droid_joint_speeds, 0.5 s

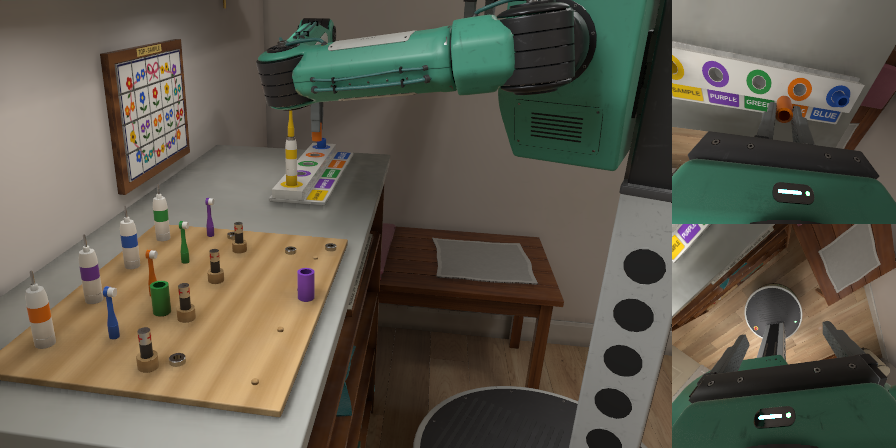R joints 117 45 -75 138 -51 98 -82, 302 -159 336, 0 0 -100, 0 -100 0, 110. L joints 80 12 -79 80 79 -98 88, 627 -14 112, -1 1 -100, 38 -93 -1, 23. Torso joints 646. Base. Camera -154 1152 426, 49 -79 -38, -85 -53 2

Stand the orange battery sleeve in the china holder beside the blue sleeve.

[0.00, 0.00, 0.00, 0.00, 0.00, 0.00, 0.00, 0.00, -0.05, -0.15, -0.06, -0.25, -0.06, 0.11, -0.10, 0.85, 0.002, 0.000, 0.000, 0.000]
